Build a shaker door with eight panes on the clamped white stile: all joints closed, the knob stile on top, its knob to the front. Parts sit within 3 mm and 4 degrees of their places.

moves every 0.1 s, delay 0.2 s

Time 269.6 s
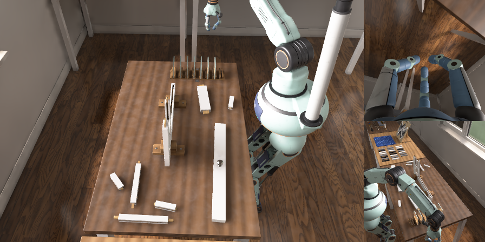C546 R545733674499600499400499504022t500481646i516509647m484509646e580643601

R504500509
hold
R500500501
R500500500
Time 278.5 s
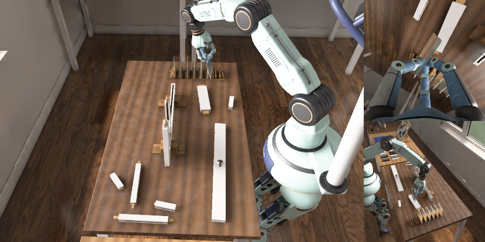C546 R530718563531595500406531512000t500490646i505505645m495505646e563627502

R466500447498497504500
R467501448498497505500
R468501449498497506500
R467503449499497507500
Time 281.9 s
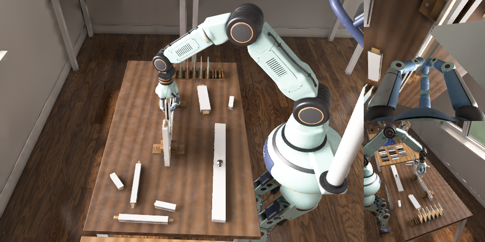C546 R489732494503600496400503502000t500490646i505505645m495505646e553619472

hold
hold
Rt500512494i486491491m514491491
Rt500499500i499500500m501500500
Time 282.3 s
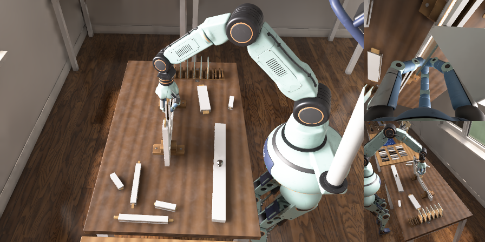C546 R489733494503600496400503502000t500490646i505505645m495505646e553619472

Rt500498500i502501500m498501500
Rt500497499i503502499m497502499
Rt500491499i509505499m490505499
Rt500477499i520510501m480510500
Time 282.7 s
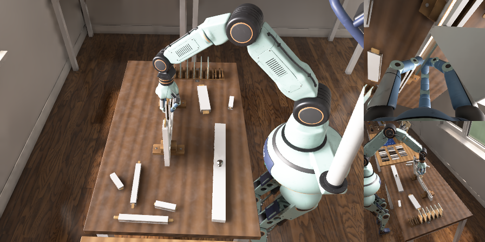C546 R489733494503600496400503502006t500486647i507506646m493506646e553619472

Rt500477500i523512501m477512501
Ri518509501
Rt500495500m490505500
hold
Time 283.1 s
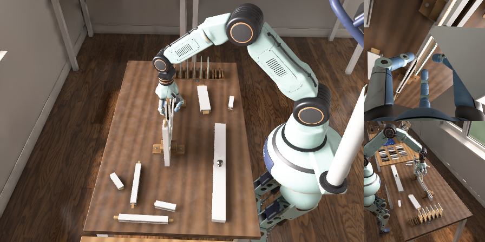C546 R489732494503600496400503502056t500462646i530518647m470518647e553619472

hold
hold
hold
hold
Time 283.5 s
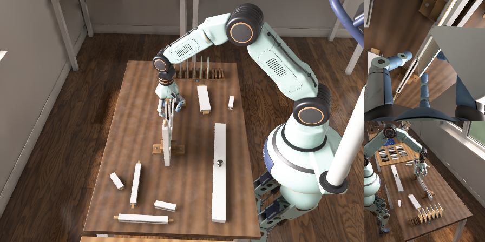C546 R489732494503600496400503502059t500462646i532519647m467519646e553619472

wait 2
R500497500
R500494500
R500488500
R500482500
R496479499500497498500
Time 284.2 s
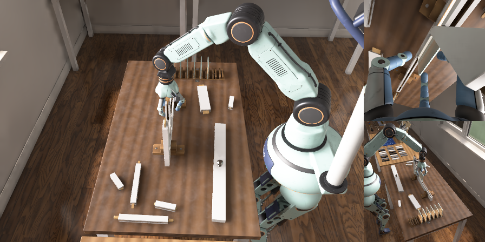C546 R489730494503600496400503502059t500462646i532519647m467519646e554618472

R489481497500492495500
R476485492500486494500
R461488485500481495500
R454494477500481498500
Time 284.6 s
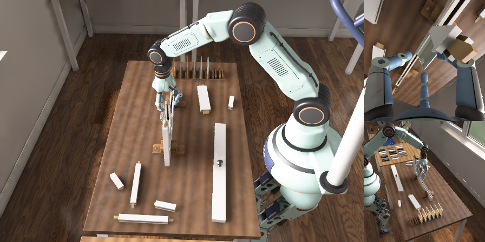C546 R484721492509600497401508490059t500462646i532519647m467519646e551620470

R453500470501484500500
R461507463502492501500
R474514454502503500500
R486519449501509499500
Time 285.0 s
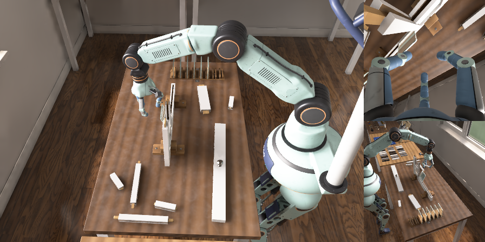C546 R465721480511599501406511468059t500462646i532519647m467519646e540634464

R495522448501509499500
R499523447500508499500
R499524447500507500500
R496524448500507502500
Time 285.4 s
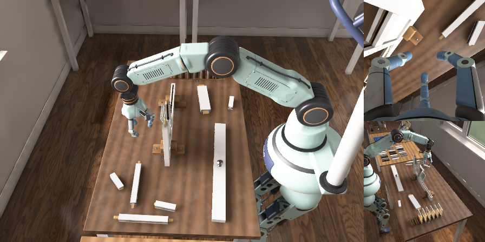C546 R462730457513599501403513481059t500462646i532519647m467519646e535640454

R494525450500506504500
R493526451500506505500
R491527451499506506500
R491527457499506506500
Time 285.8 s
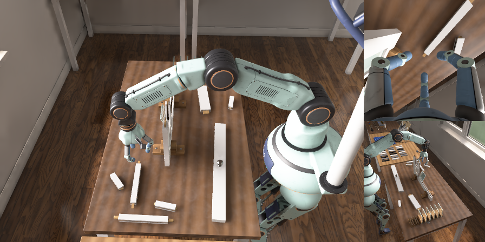C546 R460741435509600500401509491059t500462646i532519647m467519646e533644443

R493528464500506506500
R495524477500505505500
R497520489500503503500
R499513496500502502500
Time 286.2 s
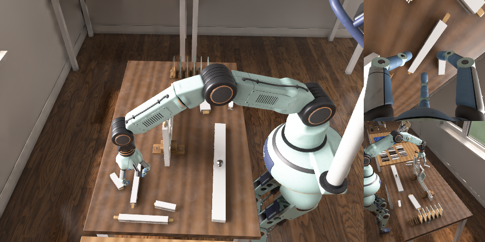C546 R457752419501600500400501499059t500462646i532519647m467519646e531651435

R500506499
hold
hold
hold
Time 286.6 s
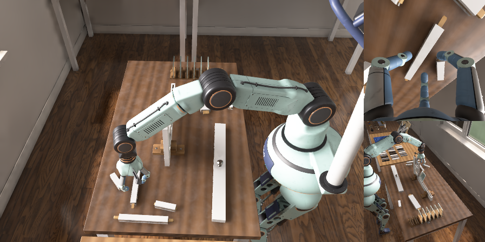C546 R456756418499600500400499501059t500462646i532519647m467519646e531653434

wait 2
R500491500t500511500i490494500m510494500
R500481502500499499500
R501475513498498495500t500512500i490494500m510494500
R501475526497497491500t500511500i490494500m510494500
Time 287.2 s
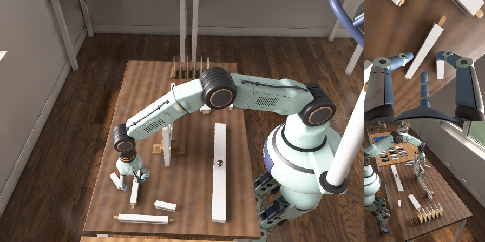C546 R457751419501600500400501500041t500472646i525514647m475514647e532650435

R502476539497497490500t500505498i492495497m507496497
R504478548497498489500t500503500i496498500m503498500
R505479553497499490500t500505498i493496497m507496497
R506481554497500491500t500513495i485491492m515491493
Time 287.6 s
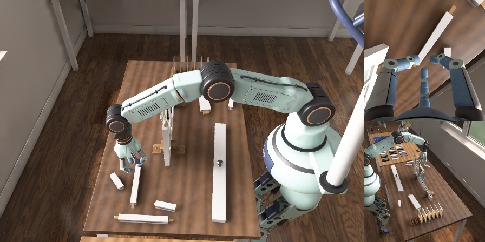C546 R458741434514599496401514496024t500479645i517510645m482510645e530651444

R507483553497501492500t500501500i498499500m502499500
R508484553496501493500t500505498i493496497m507496497
R510484554496501494500t500494504i509505505m492505505
R511486554496502495500
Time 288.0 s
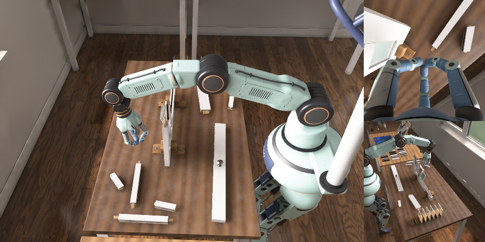C546 R460733457525596490403525496009t500485644i510506643m490506643e529655457

R512487554496503496500
R515488553495504496500
R519491553494505495500
R522494551493506495500
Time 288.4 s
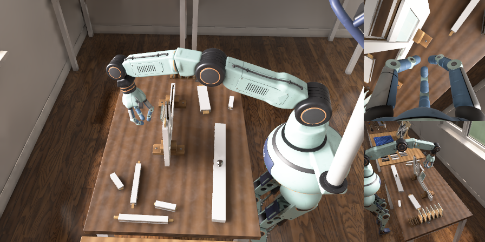C546 R466727480531593482405531498021t500482647i516509646m484509647e530658472

R523499541492506495500
R521504530491505495500
R515509515493504496500
R509510503496502498500
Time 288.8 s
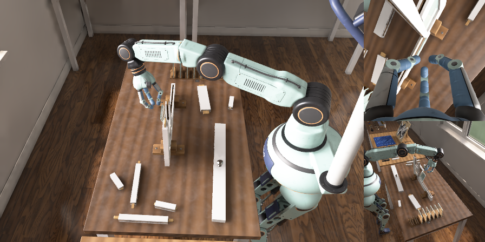C546 R475726499536588468408538502022t500481647i516509646m484510647e533665486

R504506499
hold
R500501500
hold
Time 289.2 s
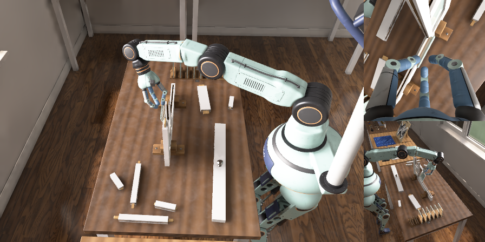C546 R477729499536586464408540502022t500481647i517509646m484510647e533665487

hold
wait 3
R502506498500500499500
R505513496500500498500
R506515495
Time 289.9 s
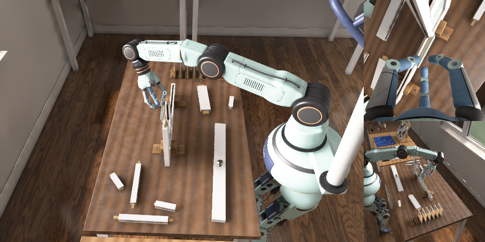C546 R478730499537586465409540502022t500481647i517509646m484510647e533665487

R506513494
R505510495
R503507497
R501504498
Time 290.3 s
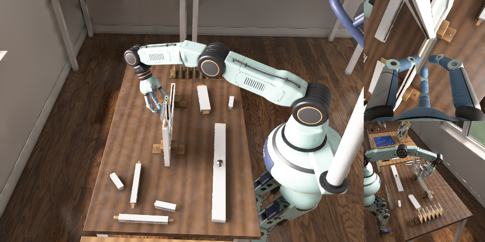C546 R480735497538585464409541502022t500481647i517509646m484510647e534661486

hold
R500500500
hold
Rt500505500i496498500m504497500
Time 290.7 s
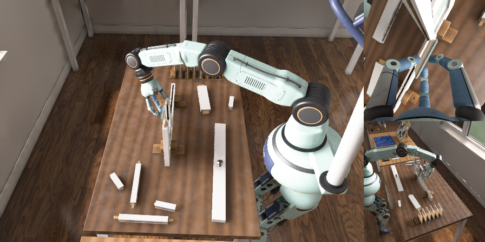C546 R481737496538585465409541502022t500481647i517509646m484510647e534661486

hold
Rt500505500i496498500m505497500
Rt500505500i496498500m505498500
Rt500505500i496498500m505498500
Rt500501500i496497500m505497500
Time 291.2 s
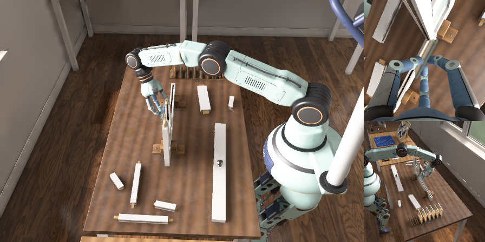C546 R481737496538585465409541502010t500488647i512507647m489507647e534661486

Ri496497500m505496499
Ri500500499m506496499
Rt500508497i494496497m506496496
Rt500517491i484491489m516490488
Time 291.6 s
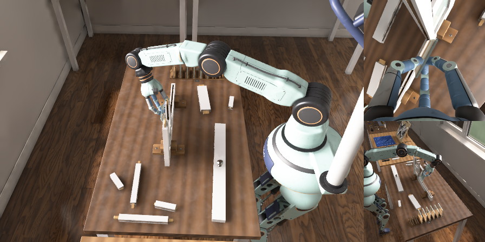C546 R481737496538585465409541502006t500487648i509506647m492505648e534661486

Rt500524486i475485480m525484478
Rt500524485i475484479m526483477
Rm525483478
hold
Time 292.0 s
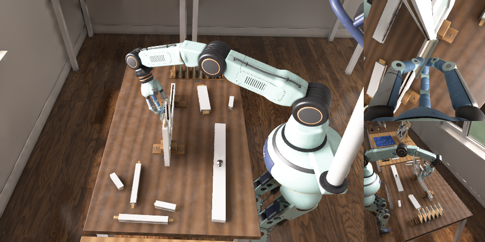C546 R481737496538585465409541502000t500490646i506505645m495505646e534661486

hold
R501499500500500503500
R504498500500500506500
R507496500500500510500
R509496500501500513500
R511495500501500515500
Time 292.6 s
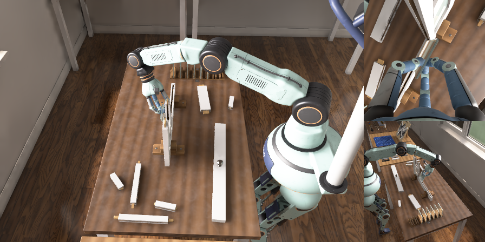C546 R482737496533588464407536502000t500490646i506505645m495505646e537651485

R512496500500500515500
R512497500501501515500i476485479m524483479
R510498500501501513500
R508498500501500510500
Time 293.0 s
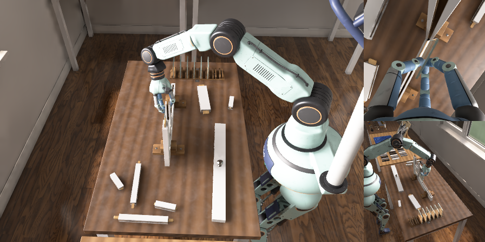C546 R486735496513593465401515502000t500490646i506505645m495505646e546633484

R505499500500500506500
R502499501500500503500
hold
R500499500
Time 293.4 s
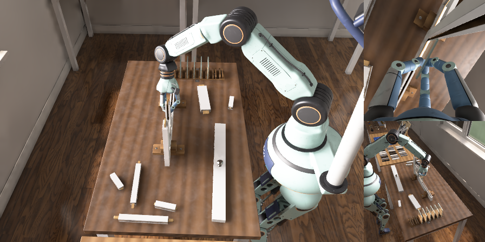C546 R489735496500594466400501503000t500490646i506505645m495505646e550627483

hold
hold
R500500500
hold
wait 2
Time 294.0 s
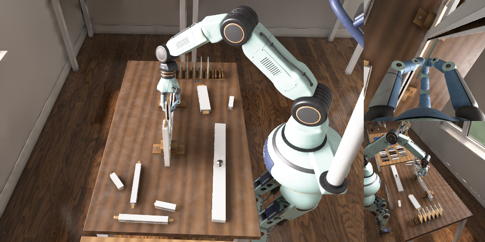C546 R489735496500594466400501503000t500490646i506505645m495505646e551627483

hold
R500500499
R500500497t500523485i476485480m523483480
R500500496
R500500496
R500500496
R500500496m525484478
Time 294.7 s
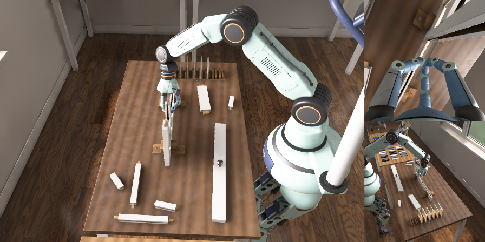C546 R489735495500594466400501503000t500490646i506505645m495505646e551626483

R500500496
R500501498
R500502500
hold
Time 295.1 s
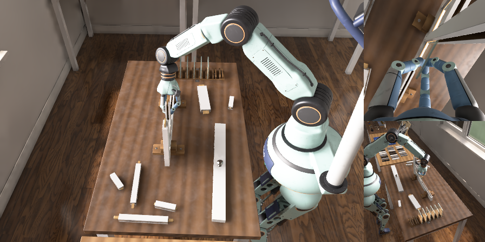C546 R489735494500594466400501503000t500490646i506505645m495505646e551626482

hold
R500500500
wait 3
Rt500514492i485490489m516489488
R500501500t500502499i497498499m503498499
R500501499t500498500i501501500m499501500
Rt500497500i504502500m496502500
Rt500493500i508504500m491504500
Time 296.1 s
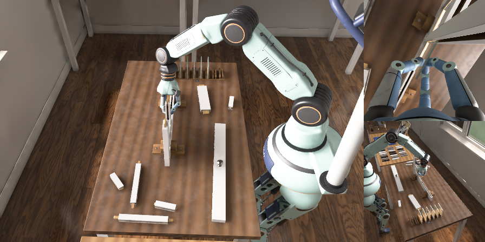C546 R489735494500594466400501503003t500488647i507506645m494506646e551626482

Rt500483499i518509501m481509500
Rt500477499i523511501m475512500
Rt500481500i518509501m481510500
hold
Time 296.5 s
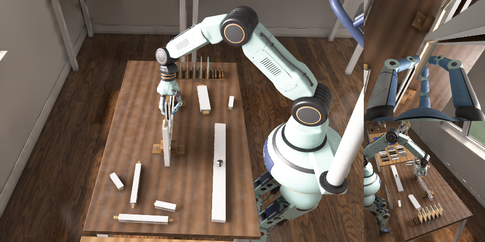C546 R489736493500594466400501503037t500472646i522513646m478514646e550626482

Rm496502500
Rt500499500i502501500
hold
hold
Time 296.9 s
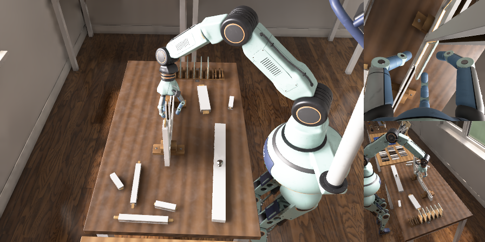C546 R489736493500594466400501503059t500462646i532519646m468519646e550626482

hold
R500498500
R500495500
R500490500
R500483500
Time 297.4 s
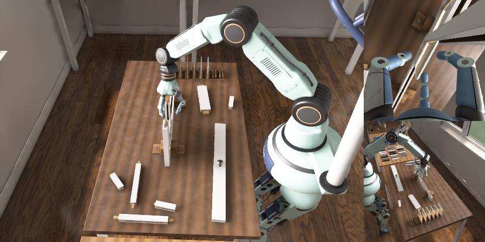C546 R489735493500594466400501503060t500462646i533519646m468519646e551625482

R496478500500498500500
R489475498502494499500
R478477493504489499500
R463481486507483501500
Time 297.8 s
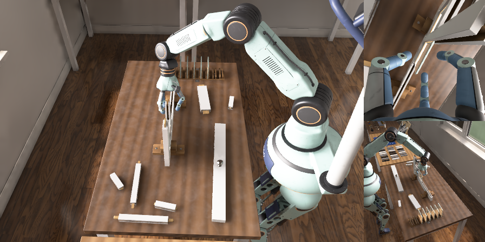C546 R488727493501594466400501500060t500462646i533519646m468519646e552623480

R455487479509480504500
R454495469510481506500
R460504461509487505500
R469512454507495503500
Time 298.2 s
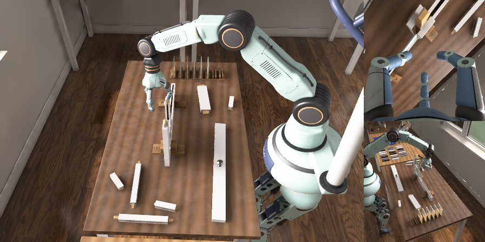C546 R472720486505597478403499475060t500462646i533519646m468519646e544629472

R478517451505502501500
R484520450503506500500
R488522448503508500500
R491523447503509500500
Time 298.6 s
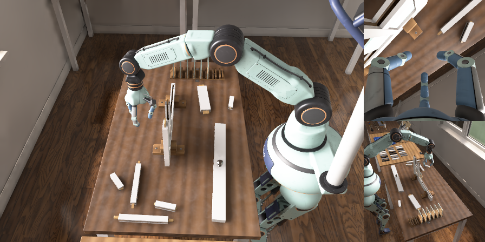C546 R459726464503599488404500471060t500462646i533519646m468519646e538636461

R494524448502509500500
R496526448502509500500
R497526450502508500500
R499528451502508501500
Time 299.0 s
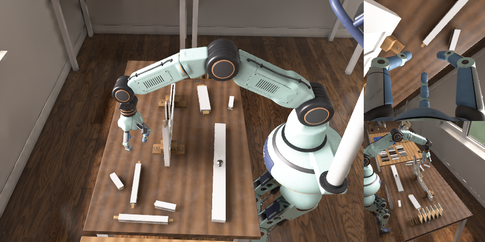C546 R456736443502600492402501483060t500462646i533519646m468519646e534641448

R500529455503508501500
R500529464504508501500
R500527475503507501500
R500521487502504501500
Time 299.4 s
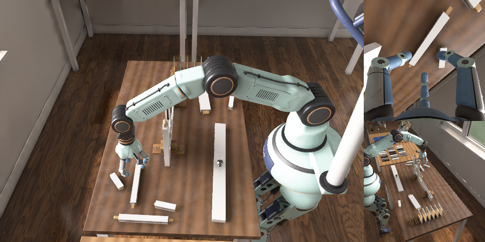C546 R456748423501600496400501495060t500462646i533519646m468519646e532649437

R501514496
R501507499
hold
R500500500
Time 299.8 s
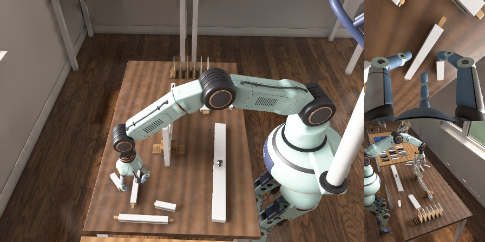C546 R456756418500600499400500500060t500462646i533519646m468519646e531653434

hold
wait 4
R500507501
R500515501500500501500
R500518501
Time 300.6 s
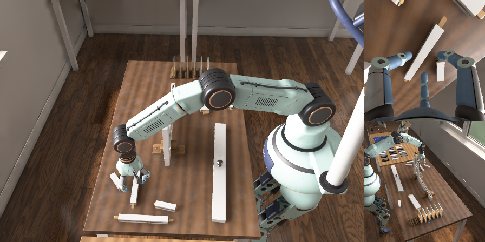C546 R456757418500600499400500500060t500462646i533519646m468519646e530654434

R500517500
R500513500
R500510500
R500505500
